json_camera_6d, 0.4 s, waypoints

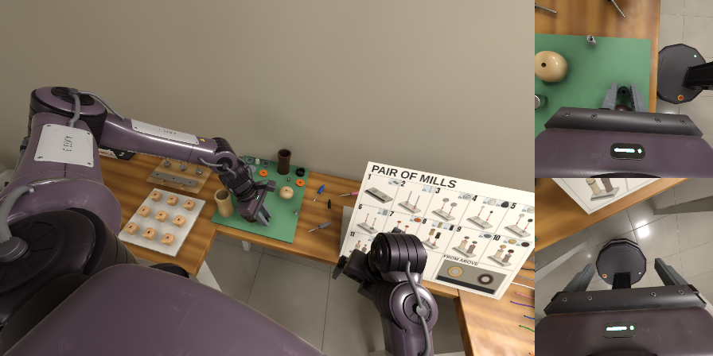R 223 265 547, 0 65 76, 84 41 -36, 110. L -3 133 743, 43 69 58, -33 72 -62, 22. Base. Head 33 49. Camera 678, 0 -65 -76
{"right": {"position": [0.223, 0.265, 0.547], "rotation": [0.547, -0.634, 0.546, 0.837, 0.414, -0.358], "gripper": 0.110}, "left": {"position": [-0.003, 0.133, 0.743], "rotation": [0.843, -0.073, -0.533, -0.328, 0.716, -0.617], "gripper": 0.022}, "base": [0.000, 0.000, 0.000], "head": [0.579, 0.858]}

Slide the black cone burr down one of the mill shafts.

{"right": {"position": [0.223, 0.265, 0.547], "rotation": [0.547, -0.634, 0.547, 0.837, 0.414, -0.357], "gripper": 0.110}, "left": {"position": [-0.004, 0.130, 0.738], "rotation": [0.843, -0.072, -0.532, -0.328, 0.715, -0.617], "gripper": 0.016}, "base": [0.000, 0.000, 0.000], "head": [0.578, 0.859]}
